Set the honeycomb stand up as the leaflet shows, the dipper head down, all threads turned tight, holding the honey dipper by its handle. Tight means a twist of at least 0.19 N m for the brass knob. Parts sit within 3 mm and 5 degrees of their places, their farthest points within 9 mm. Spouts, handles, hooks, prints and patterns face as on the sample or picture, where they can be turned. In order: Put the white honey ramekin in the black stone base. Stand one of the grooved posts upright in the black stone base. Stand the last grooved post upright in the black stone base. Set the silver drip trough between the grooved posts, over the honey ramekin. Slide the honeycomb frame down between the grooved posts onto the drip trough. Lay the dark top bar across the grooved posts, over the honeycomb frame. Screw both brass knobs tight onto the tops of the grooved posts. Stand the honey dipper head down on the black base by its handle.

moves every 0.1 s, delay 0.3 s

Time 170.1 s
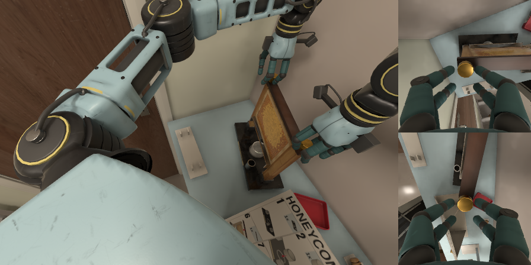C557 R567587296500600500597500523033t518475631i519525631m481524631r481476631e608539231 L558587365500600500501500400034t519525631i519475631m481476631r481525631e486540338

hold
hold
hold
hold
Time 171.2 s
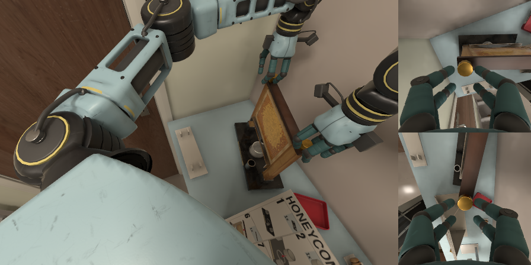C557 R567585296500600500597500524033t518475631i519525631m481525631r481475631e608537231 L558585365500600500502500400034t519525631i519475631m481475631r481525631e486539338

R484451470500485500500 L469477463500506500500
R483458468500484500500e499480487 L460489454500507500500
R484465470499485500500e498476485 L455498449500508500500e450498512
R488475477499489500500e497479488 L453502447499508501500
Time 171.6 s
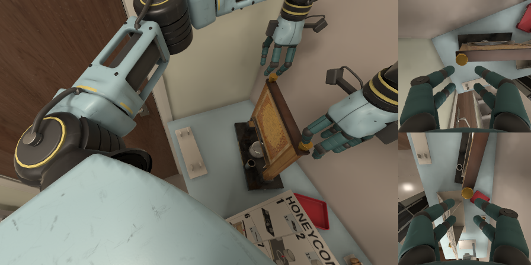C557 R565572292500600501595500531033t518475631i519525631m481525631r481475631e607532229 L554574360500600501499501400034t519525631i519475631m481475631r481525631e480534339

R492482484499493500500 L454504446499508501500
R496490491499496500500 L459504451498507501500
L465503458499506501500
L474502469
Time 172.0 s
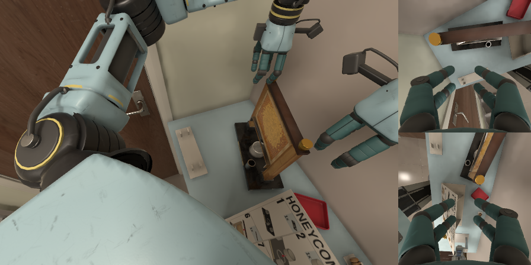C557 R561561283500600501589500545033t518475631i519525631m481525631r481475631e607525225 L541573345501600502490502401034t519525631i519475631m481475631r481526631e464534343

L482501478499503501500
L489500487
hold
hold
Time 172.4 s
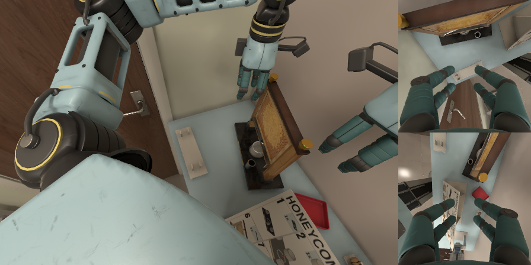C557 R560559282500600500588500548033t518475631i519525631m481525631r481475631e607525225 L531574333501600502484502401034t519525631i519475631m481475631r481526631e456535343

hold
hold
hold
hold
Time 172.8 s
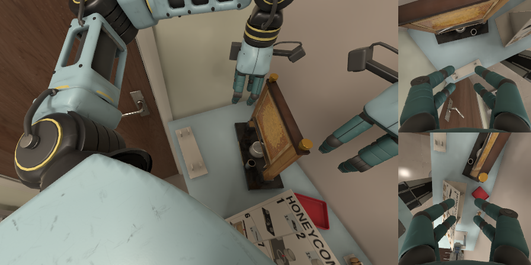C557 R560559282500600500588500548033t518475631i519525631m481525631r481475631e606525225 L529574330500600501483501401034t519525631i519475631m481475631r481526631e455535343

hold
L501499499
hold
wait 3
B500499497
